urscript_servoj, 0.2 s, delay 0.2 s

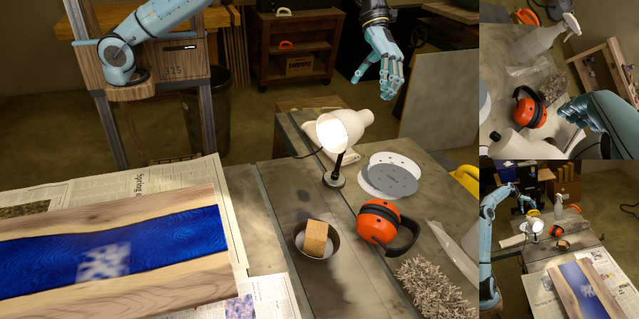R joints -78 54 -30 50 -15 62 41, 623 604 316, 12 -31 -94, 93 36 0, 90, tips 15 -5 124, 21 99 126, 4 99 125, -13 99 122, -27 98 106. Torso joints 733. Camera 1227 128 671, -74 15 -66, 21 98 -1
servoj([-1.3666, 0.9461, -0.5206, 0.8760, -0.2660, 1.0829, 0.7138])
rq_move(17)
set_thumb([0.015, -0.005, 0.124])
set_index([0.021, 0.099, 0.126])
set_middle([0.004, 0.099, 0.125])
set_ring([-0.013, 0.099, 0.122])
set_little([-0.027, 0.098, 0.106])
set_torso([0.733])

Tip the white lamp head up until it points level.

halt
